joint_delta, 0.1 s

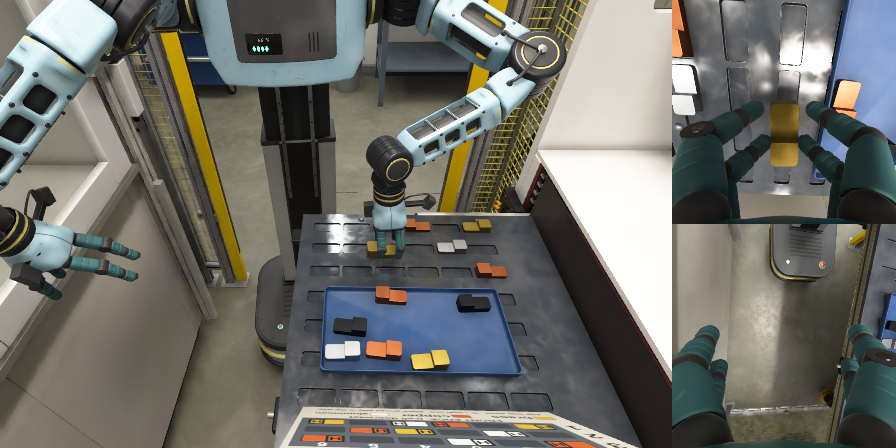R joints 109 -11 136 72 52 80 45, 490 -325 235, -27 21 -94, -2 97 23, 112, tips 19 -66 131, 19 66 131, -19 66 131, -19 -66 131. L joints 65 53 -102 120 -122 75 71, 348 188 97, 1 7 -100, 100 -6 1, 36, tips 19 27 131, 19 -26 131, -19 -20 131, -19 21 131. Torso joints 812. Base. Camera 910 37 721, -71 5 -70, 8 100 -1

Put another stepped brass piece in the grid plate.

R500500500501500500500500t500500500i500500500m500500500r500500500 L475451472576448535618501t500500500i500499500m500514495r500487495 B500500500
